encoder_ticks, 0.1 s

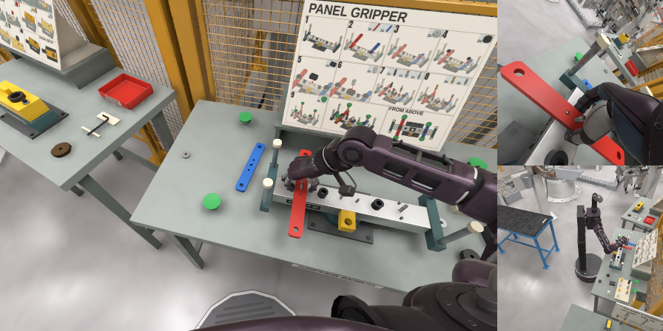R joints 40 65 -59 117 77 -56 -25, 399 -186 76, -1 -11 -99, 38 92 -10, 36, tips 12 10 104, 19 58 105, 5 59 105, -9 36 47, -18 35 43. Torso joints 722. Base. Head -8 55. Camera 121 -13 604, 57 -8 -82, -14 -99 0
2505,2787,1378,3376,2922,1415,1762,36,12,10,104,19,58,105,5,59,105,-9,36,47,-18,35,43,722,0,0,2048,1956,2673

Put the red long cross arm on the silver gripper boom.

2505,2785,1377,3375,2921,1414,1762,52,13,10,104,19,73,105,5,73,104,-9,35,51,-18,34,47,722,0,0,2048,1957,2673
